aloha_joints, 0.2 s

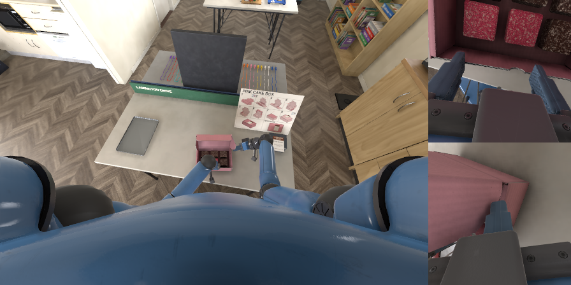R joints 11 7 72 43 -82 -40, 484 -138 106, 12 66 -74, 41 -71 -57, 0. L joints -38 -7 93 -7 -78 39, 363 28 84, 19 0 -98, 0 -100 0, 93. Torso joints 821. Base. Head 0 63. Camera 91 0 967, 45 0 -89, 0 -100 0
[-0.659, -0.122, 1.628, -0.118, -1.358, 0.681, 0.99, 0.184, 0.124, 1.248, 0.747, -1.432, -0.698, 0.00, 0.821, 0.000, 0.000, 0.000, 0.000, 1.100]

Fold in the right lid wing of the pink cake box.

[-0.659, -0.115, 1.595, -0.115, -1.344, 0.682, 1.00, 0.153, 0.056, 1.331, 0.774, -1.352, -0.545, 0.00, 0.821, 0.000, 0.000, 0.000, 0.001, 1.099]
